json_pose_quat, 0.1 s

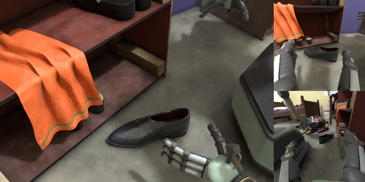R 435 -57 261, -23 97 -7, 97 23 -4, 126, tips 0 -75 145, 23 74 147, 0 74 147, -23 74 147. L 252 399 167, 96 -28 -7, -29 -95 -12, 126, tips 0 76 145, 23 -74 147, 0 -74 147, -23 -74 147. Camera 76 804 750, 47 -54 -70, -75 -66 0
{"right": {"position": [0.435, -0.057, 0.261], "rotation": [0.542, -0.465, -0.566, -0.412], "gripper": 0.126, "thumb": [0.000, -0.075, 0.145], "index": [0.023, 0.074, 0.147], "middle": [0.000, 0.074, 0.147], "ring": [-0.023, 0.074, 0.147]}, "left": {"position": [0.252, 0.399, 0.167], "rotation": [0.056, 0.717, -0.147, 0.680], "gripper": 0.126, "thumb": [0.000, 0.076, 0.145], "index": [0.023, -0.074, 0.147], "middle": [0.000, -0.074, 0.147], "ring": [-0.023, -0.074, 0.147]}}

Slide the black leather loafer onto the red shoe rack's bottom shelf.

{"right": {"position": [0.434, -0.056, 0.241], "rotation": [0.543, -0.464, -0.565, -0.413]}, "left": {"position": [0.253, 0.398, 0.147]}}
